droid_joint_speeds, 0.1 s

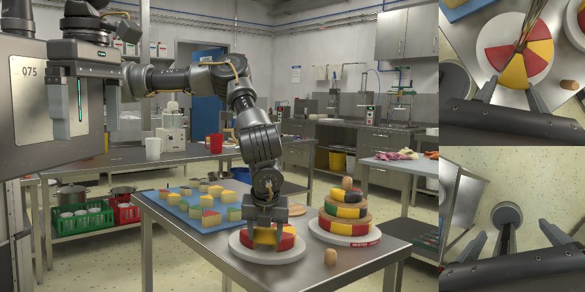R joints 132 30 -92 137 -74 39 -158, 347 -171 382, 0 0 -100, 0 -100 0, 110. L joints 97 5 -134 79 -74 10 77, 554 240 73, -4 42 -90, 100 10 0, 59. Torso joints 805. Base. Camera 680 -618 439, -28 95 -15, 96 29 2

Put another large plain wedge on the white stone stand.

[0.00, -0.01, 0.01, 0.01, 0.01, 0.00, 0.02, 0.00, -0.18, -0.01, -0.05, -0.12, 0.09, -0.11, -0.02, 0.50, 0.001, 0.000, 0.000, 0.00]
